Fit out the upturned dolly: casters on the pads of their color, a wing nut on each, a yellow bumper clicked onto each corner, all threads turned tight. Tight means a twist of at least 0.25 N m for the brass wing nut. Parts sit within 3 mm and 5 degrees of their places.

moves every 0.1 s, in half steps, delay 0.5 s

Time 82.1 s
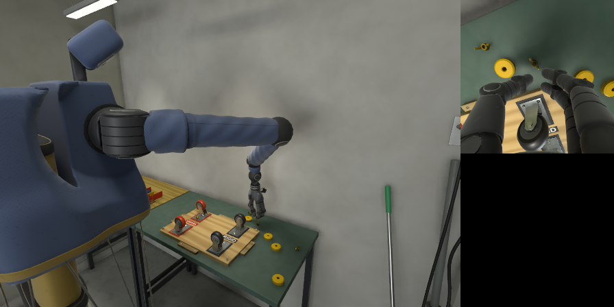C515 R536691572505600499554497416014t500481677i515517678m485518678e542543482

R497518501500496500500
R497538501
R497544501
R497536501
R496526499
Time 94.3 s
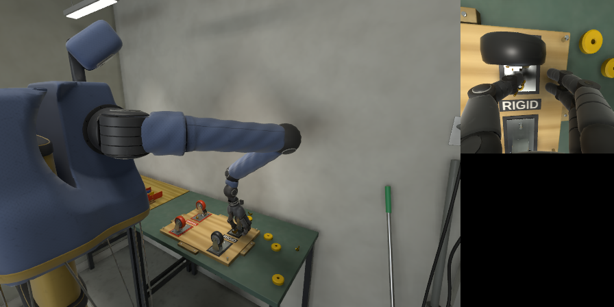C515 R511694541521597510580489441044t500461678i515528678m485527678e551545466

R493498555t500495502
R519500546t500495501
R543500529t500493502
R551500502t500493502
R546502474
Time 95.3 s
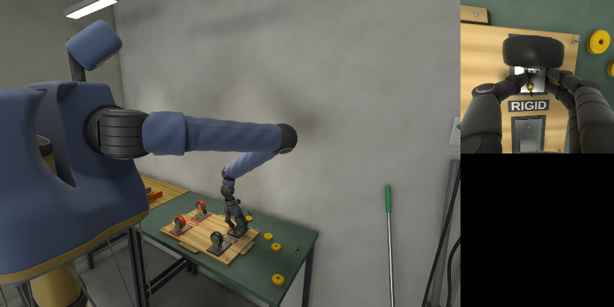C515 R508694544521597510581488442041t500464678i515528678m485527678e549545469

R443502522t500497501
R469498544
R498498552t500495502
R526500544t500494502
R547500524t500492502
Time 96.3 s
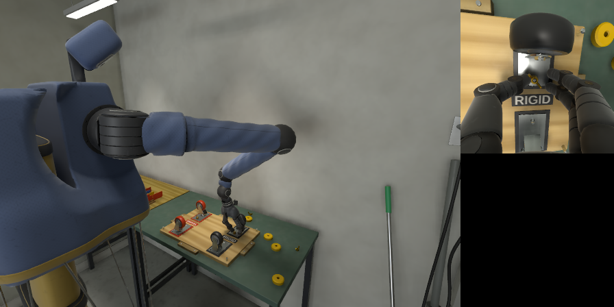C515 R504695545522597509581488442031t500474676i515528678m485527678e547546473

R444510462t500512499e488508526
R429508480t500509499e478516543
R434504505
R467500537t500491503
R492500540t500490503
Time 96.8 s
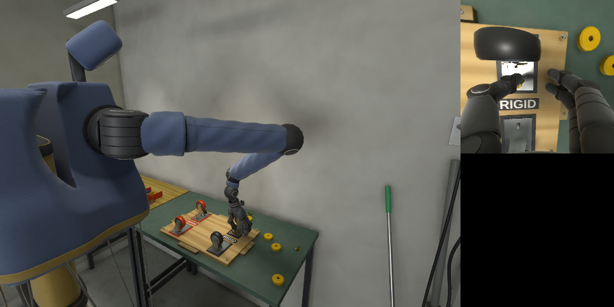C515 R511695539522597512579489440040t500465678i515528678m485528678e551545465

R504500529t500489502
Rt500488503
Rt500488503
Rt500488503
Rt500488503
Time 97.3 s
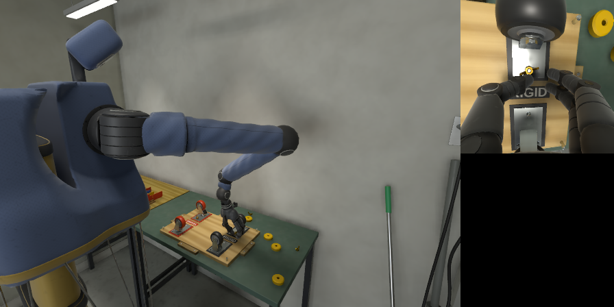C515 R500696539522597510580488441025t500480675i515528678m485528678e546547474

R508504507t500488503
R526504516t500487503
R530504517t500487503
R518504509t500489503
hold
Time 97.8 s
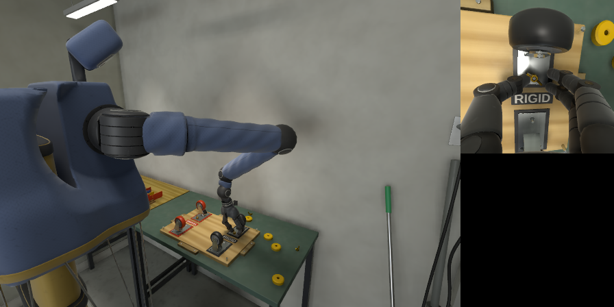C515 R501695542522597510581488442030t500475675i515528678m485528678e547547474

Rt500493503
Rt500494503
R509506499t500495503
R524508492t500496502
R527508491
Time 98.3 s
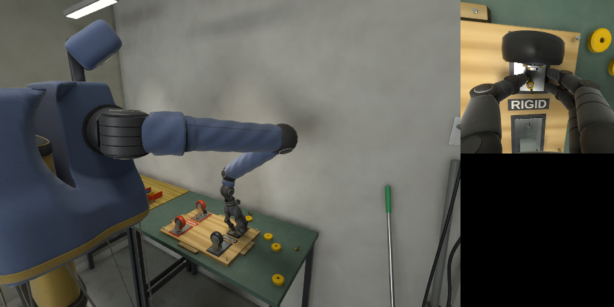C515 R505695544521597510581488443037t500468676i515528678m485528678e547546472

Rt500502500
Rt500506500
Rt500509499
Rt500511499
R501510496t500513498
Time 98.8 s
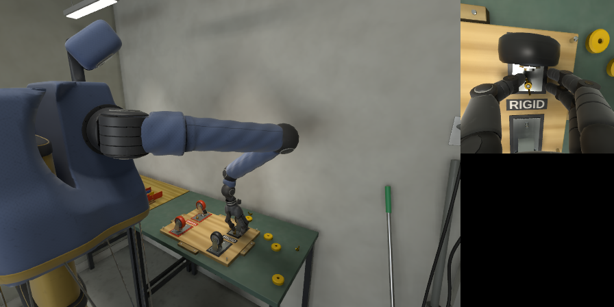C515 R508694543520597510581489443043t500462679i515528678m485528678e549545469

R493510495t500515498
R495510492t500515498
R504508484t500515497
R513508477t500514497
R518508475t500516497
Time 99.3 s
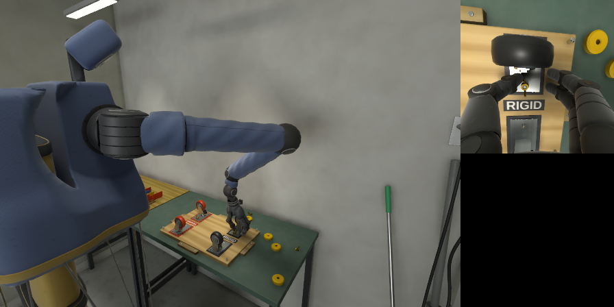C515 R508695544519597511581490443043t500462678i515528678m485528678e549545468

R511506483t500510498
Rt500512497
R505508487
Rt500514496
hold
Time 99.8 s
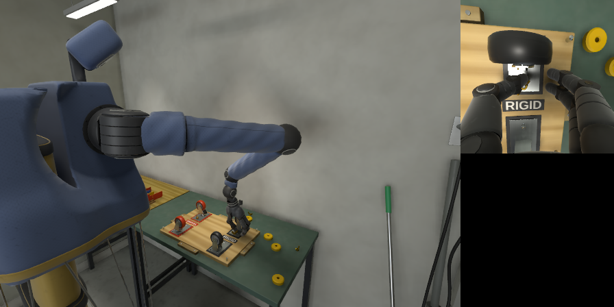C515 R509695542520597511581490442035t500470677i515528678m485528678e550546467

R504508482t500515496
R505508476495502496500t500516495
R500506477
hold
hold
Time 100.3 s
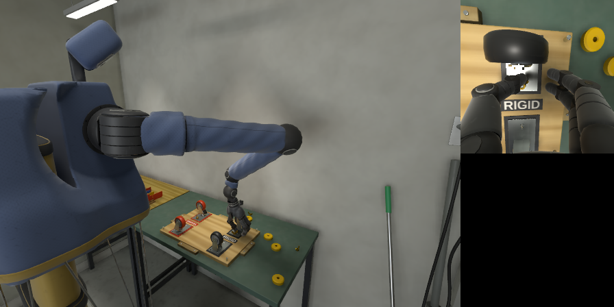C515 R509695542520597511580490441037t500468678i515528678m485528678e550546467

R494506475
R493506472
R493504472
hold
hold
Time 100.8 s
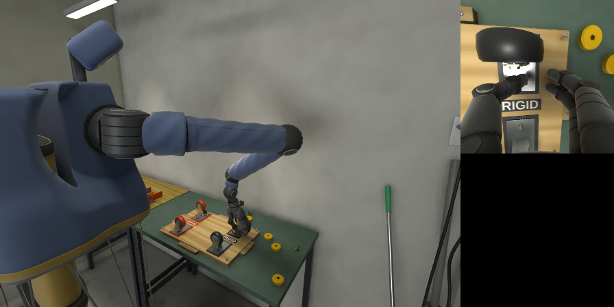C515 R510695541522597511579489440033t500472676i515528678m485528678e550546467

hold
hold
hold
hold
hold
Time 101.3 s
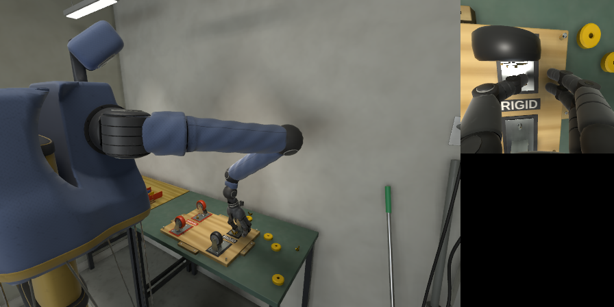C515 R510695540522597511578489439034t500471676i515528678m485528678e550546466

Rt500512497
R495506479
hold
hold
hold
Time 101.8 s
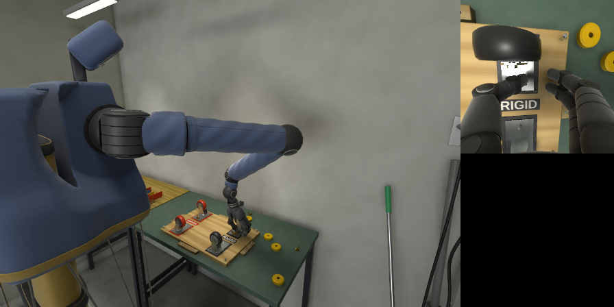C515 R510695540522597511578489439034t500471676i515528678m485528678e550546466

hold
hold
R496506477
R494508476
R494508476
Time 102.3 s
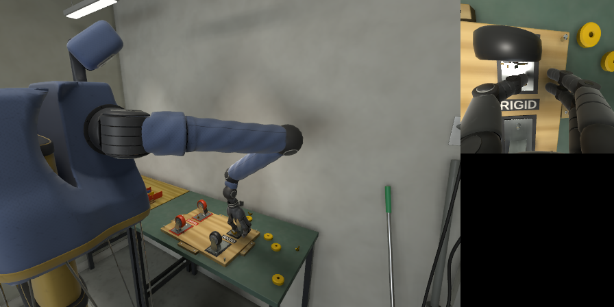C515 R510695540522597511578489439034t500471677i515528678m485528678e550546466

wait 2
R496506488
R496506499
R498506506496496499500
R500498511
R501464509t500506499e498474510
R499424504t500505501i500495500m500495500e507444498
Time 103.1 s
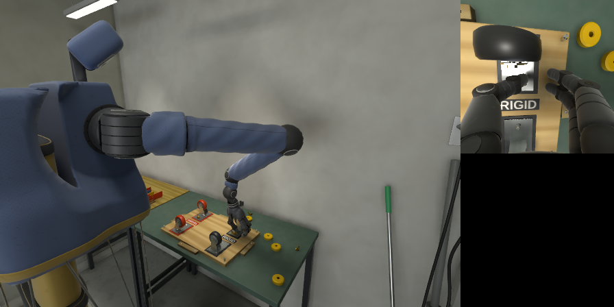C515 R509695540522597511578489439033t500472676i515528678m485528678e550546466

R503394497501502498500t500501502i500494500
R514390490505504498500t500499502i500494500m500495500
R540418479518510498500i500494500m500494500e534440421
R566452467531516497500i500495500m500495500e543466377
R576476462540520496500t500503499i500497499m500497499
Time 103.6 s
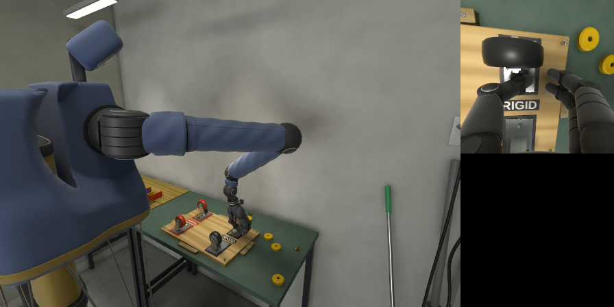C515 R510689542522597510579488440022t500482675i515527678m485527678e550541468

R574486461542520496500t500499500i500498500m500498500
R571492462543520499500i500499500
R573494463542522501500
R580496461541524504500e505536325
R593496457535526509500e497524341
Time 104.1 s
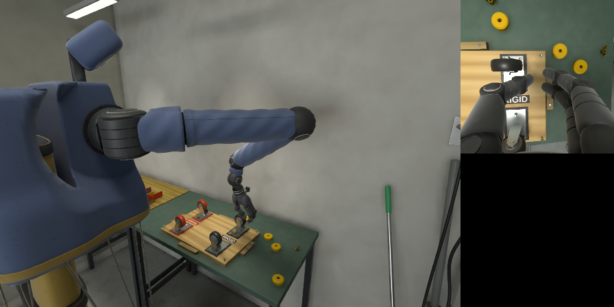C515 R522671536526593526573498431014t500482676i515518678m485519678e559529445

R603500453525530513500e491514373
R605506453509532522500e493502414
R600510460489532530500e496496471
R593516468470532534500
R581524472460532534500
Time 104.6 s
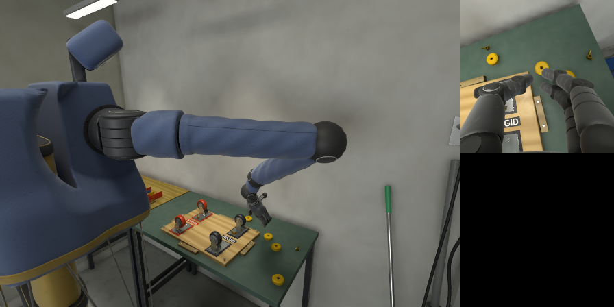C515 R543669528532581549556525421014t500481676i515517678m485518678e563537403

R570534477454532532500
R563548481450532531500
R546562485457528525500
R529574490466520517500
R514562490478512509500
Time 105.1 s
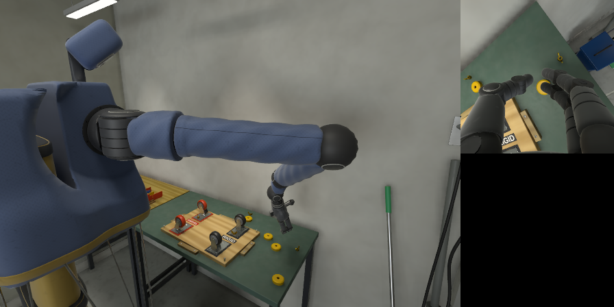C515 R569674517522593530525525406014t500481676i515517678m485518678e562535400

R501530496
R497504497
hold
hold
hold
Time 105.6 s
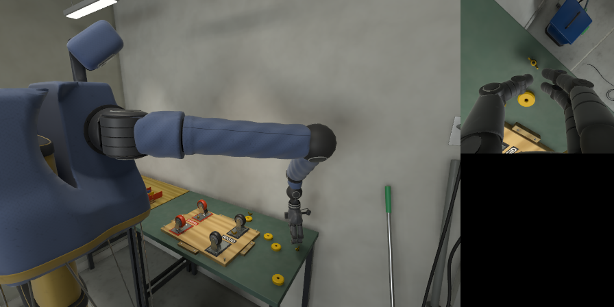C515 R580690513505600497503497400014t500481676i515517678m485518678e562539424

hold
R499498502
R497498501
hold
hold
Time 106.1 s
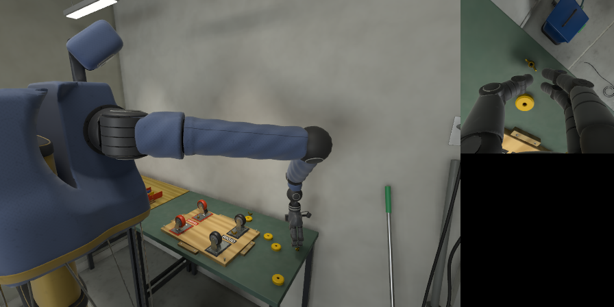C515 R580692513505600495502495400014t500481676i515517678m485518678e561542429

hold
R500516500500498500500e496510516
R502534501502496501500
R500542500
R498536499
R496526499500500500500
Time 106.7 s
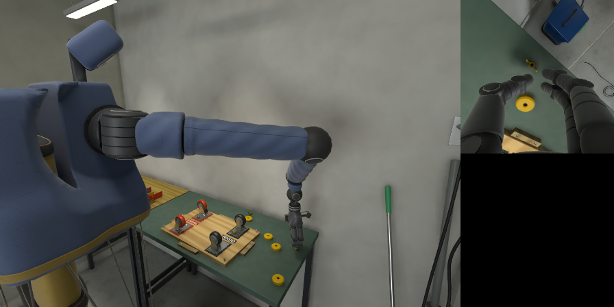C515 R580692513505600495502495400014t500481676i515517678m485518678e561542430

R498512499
R498504499
hold
hold
Rt500504501i500495500m500495500
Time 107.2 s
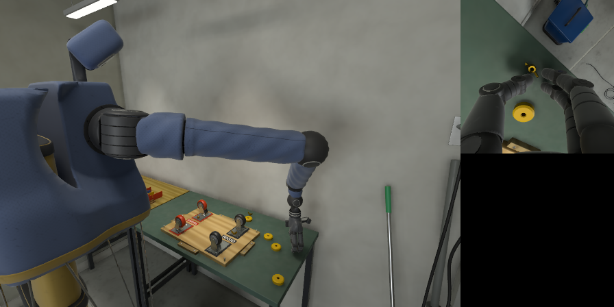C515 R581702513505600495504495400014t500481676i515517678m485518678e560547433

hold
R496498499t500505500i500495500m500494500
Rt500506500i500494500m500494500
Rt500506500i500495500m500494500
Rt500505500i500495500
Rt500503499i500497499m500497499
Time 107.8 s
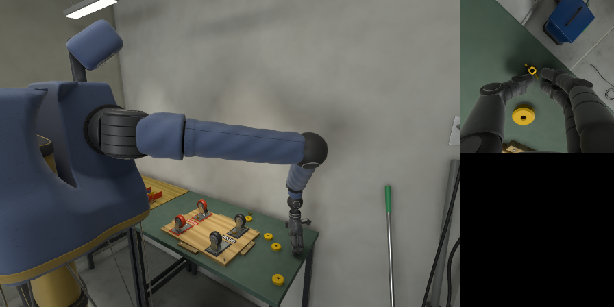C515 R581702513505600496504496400008t500483677i515514678m485514678e560548433

Rt500507496i500494497m500494497
Rt500511494i500491495m500492496
Ri500491496
Rt500509496
Rm500495498
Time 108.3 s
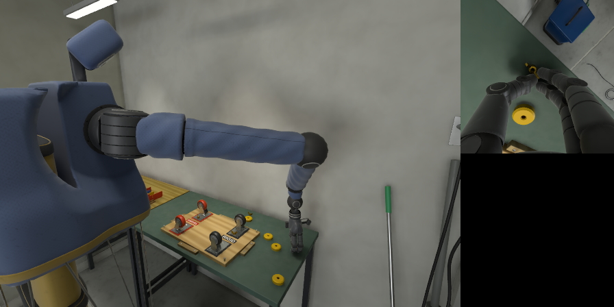C515 R581702513505600496504496400000t500490677i515509679m485507678e560548433

hold
R496494499
hold
hold
Ri500491496
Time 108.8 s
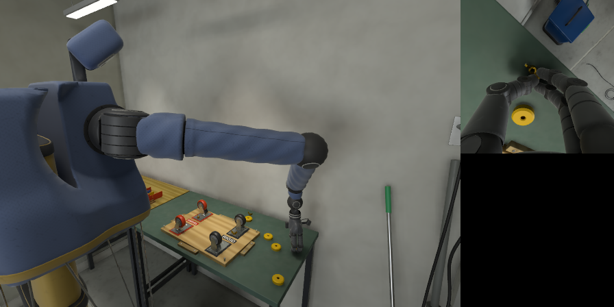C515 R581703513505600495504495400000t500492675i515508678m485504676e560548433

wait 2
R496490499
R496484499
R498474499
R497468501
R497476501
hold
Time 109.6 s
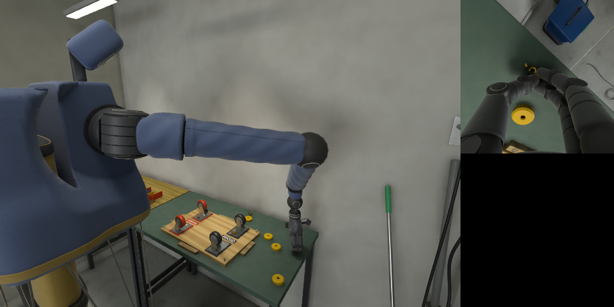C515 R580702513505600495504495400000t500492675i515508678m485504676e560547433

hold
R498496499
R494492500500502500500
R473470503508510496500
R449452505515520493500
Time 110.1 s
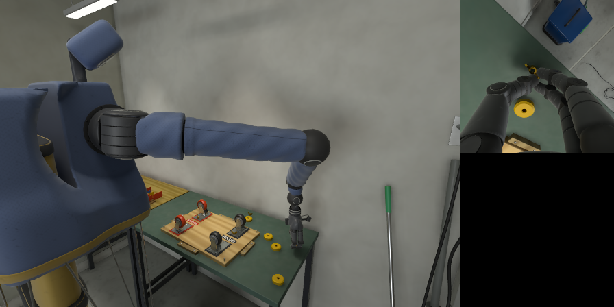C515 R580697513505600495504495400000t500492675i515508678m485504676e561545431

R433456503528534489500
R428474505536544488500
R428488505541550492500e500522402
R429492508544550495500e496526407
R431496509546548498500e492536407
R431498507549548501500e487540414
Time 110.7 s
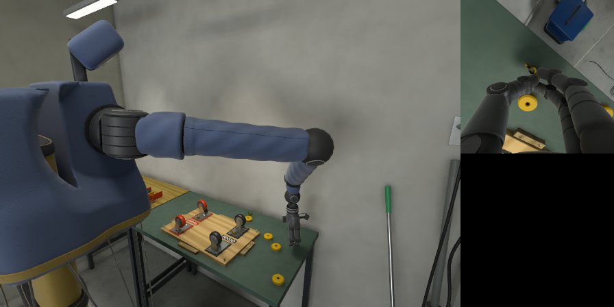C515 R574691514508600502494503400000t500492675i515508678m485504676e562542420

R430500506549548505500
R428500505548548509500
R427500507541550515500
R424500510534552523500
R420500513528552527500
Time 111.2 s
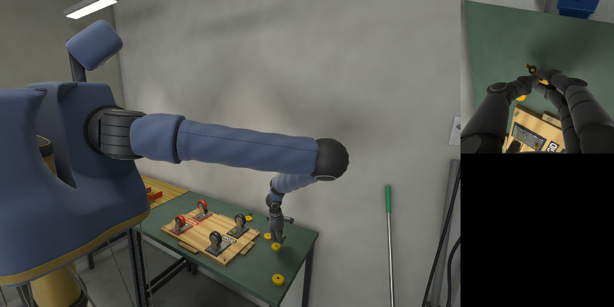C515 R557689516521592532454539420000t500492675i515508678m485504676e561549397

R418500514524552532500e493536512
R418498514517552536500
R422498514507550539500
R431498513497546537500e499528549
R442496513489540536500
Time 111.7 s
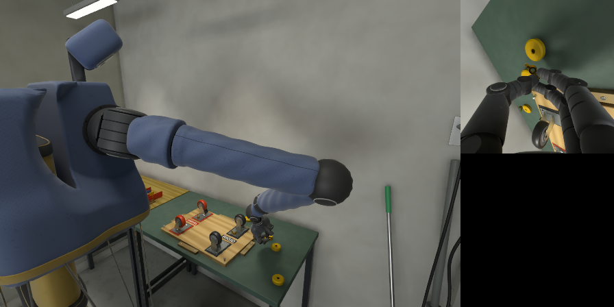C515 R538688519530581550420550467000t500492675i515508678m485504676e558561389

R447496510484538537500
R448494513481540535500
R446496512476542536500
R444496513472546535500e497502606
R439496514469548533500
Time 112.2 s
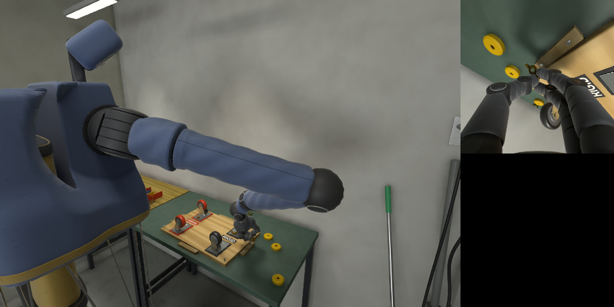C515 R519689522525586544403522511000t500492675i515508678m485504676e557568400

R437496515465550532500
R431500515464548529500t500508497i500490496e481508608
R424510515469538521500e479506603
R431514515478524513500e480498589
R457510507e489494552
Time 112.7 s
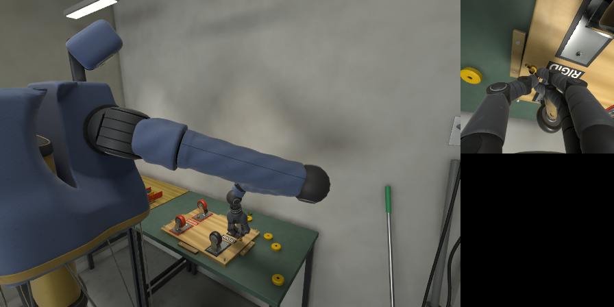C515 R505689524507597522411497545000t500492675i515508678m485504676e556570424

R484500503495504502500e498496518
hold
hold
hold
hold
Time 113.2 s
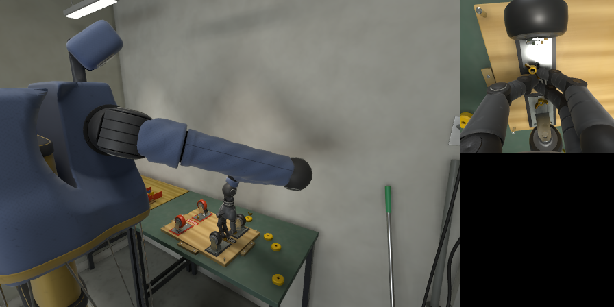C515 R487691527491600498432496573000t500492676i515508678m485504676e552571446

R497498501
R497500501
hold
hold
R498496499
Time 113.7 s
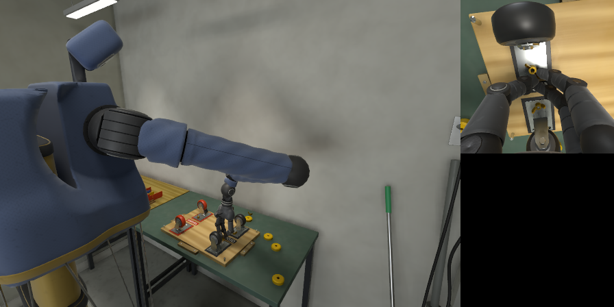C515 R487691527491600497432496573000t500492676i515508678m485504676e552571447

hold
R497500501
R497508501
R497512501
R498512499
R498508499
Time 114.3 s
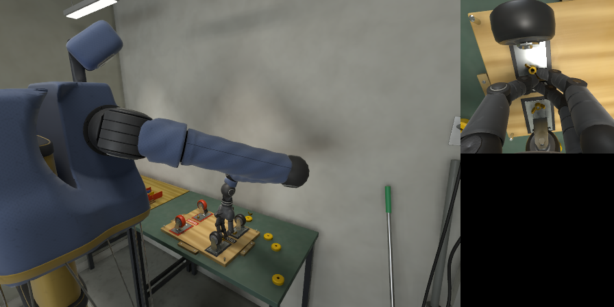C515 R487692527491600496432496573000t500492676i515508678m485504676e552571447

R498506499
R500502500502510501500
R503502499502526501500
R505502498501534498500
R506502500501536498500
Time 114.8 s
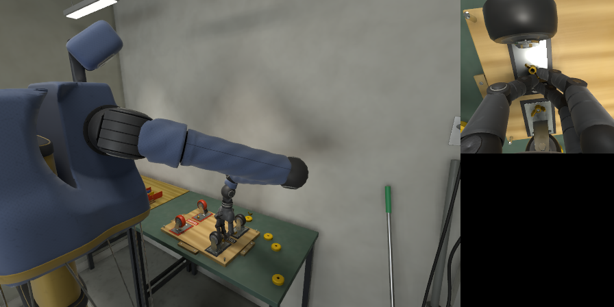C515 R487695528491599496432496573000t500492676i515507678m485504676e551573447

R504502501500526500500
R502500501
hold
hold
R499498502501504498500t500506498i500494498m500497499
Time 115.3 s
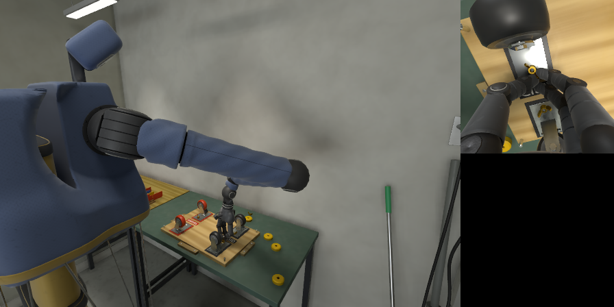C515 R488695527490600499449496586000t500492676i515507677m485504676e551575443

Rt500501500i500499500m500499500
R499496502t500499500i500501500m500501500
R499494502500498500500t500498500i500503500m500502500
R499482504t500497500i500504500m500504500
R497470503500498500500t500495500i500505500m500507500e505480504
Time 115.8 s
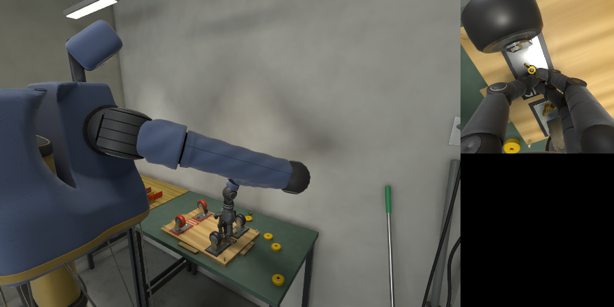C515 R488695527490599499453496588000t500492676i515506677m485504676e552575442

R494462504500496500500t500485500i500514500m500516501
R489464507499492502500t500484500i500516500m500519501
R474472512499474508500
R460482515498454516500
R453492517498446518500
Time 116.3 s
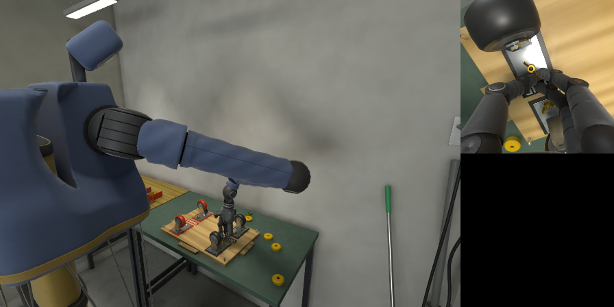C515 R488692528490599499453496588000t500487677i515511678m485508677e552573443

R453500517498450518500
R468516512500470511500i500501500m500501500
R486530503500488504500e491514512
R497534497
R498528499
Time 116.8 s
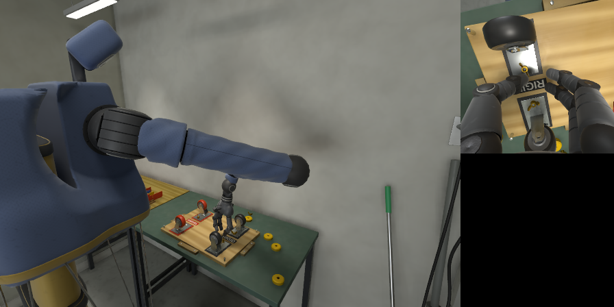C515 R481686531481598495431491572032t500471677i515526678m485526678e551571449

R498518499
hold
Rt500497500
Rt500497501
R503500497t500496501
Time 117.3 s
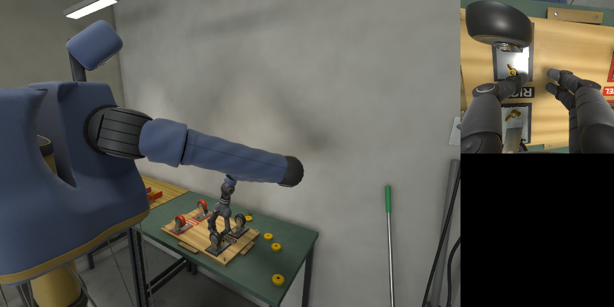C515 R477693532477597491422487561032t500473676i515527678m485527678e549574453

R523500496500502500500
R541502492t500496501
R543502475
R529500457t500496501
R500498449
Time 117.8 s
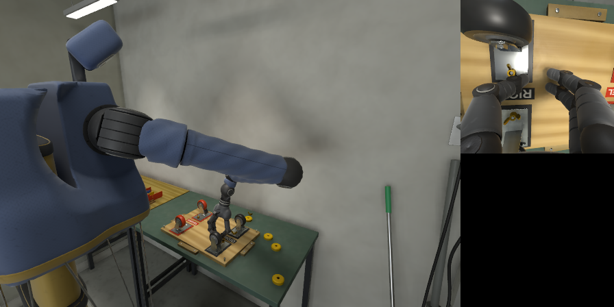C515 R477694532478597491422488561032t500473676i515527678m485527678e549574453

R475498452e507502470
R453500472e500506496
R444500496
R450500526t500501500
R466500545
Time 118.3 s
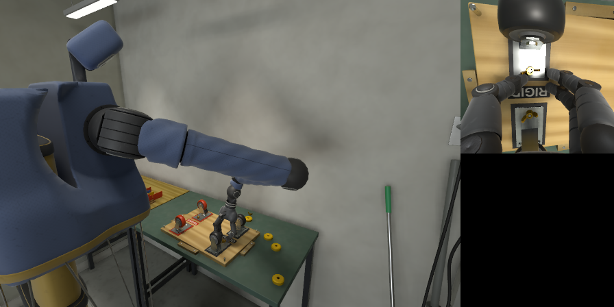C515 R485695525477597492423487562035t500470677i515527678m485527678e552573444

R495502554t500505499
R521502548t500507499
R545500529t500504500
R554498505
R543500475t500499501
